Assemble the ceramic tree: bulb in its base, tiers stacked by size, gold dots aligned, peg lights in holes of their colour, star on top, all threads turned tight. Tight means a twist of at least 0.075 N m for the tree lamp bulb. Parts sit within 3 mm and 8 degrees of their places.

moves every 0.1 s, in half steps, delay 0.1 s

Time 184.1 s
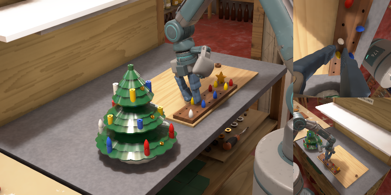C527 R532672565519597483571474435020e563542524

hold
hold
hold
R502496499
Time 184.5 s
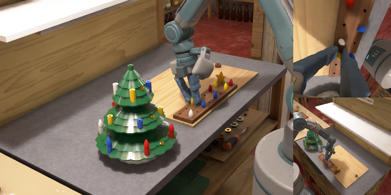C527 R532672565519597483571474435013e563543524

R502488499500500500497
R501478497500500500497
R498472494500502500497
R494470487500506500505
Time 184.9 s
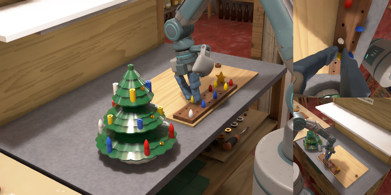C527 R532668565519597482571474434013e564541522

R487464473500512500500
R478454457500518500500
R468442439500524500500
R462434426500530500500
